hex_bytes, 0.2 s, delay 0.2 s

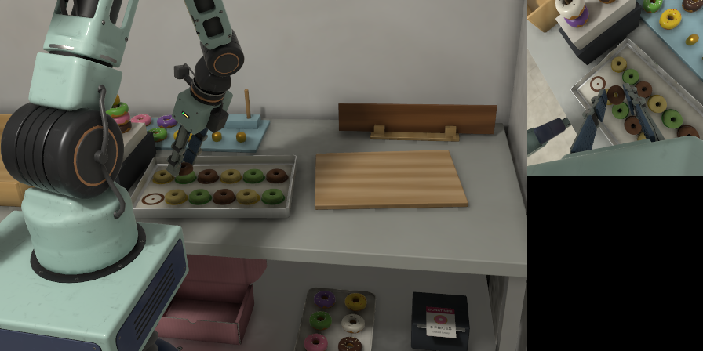R -207 582 1131, -39 88 27, 57 0 82, 38. Camera 664, -4 49 87, 100 8 0

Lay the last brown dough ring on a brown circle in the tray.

86B76D8E788D7F06DCBB5
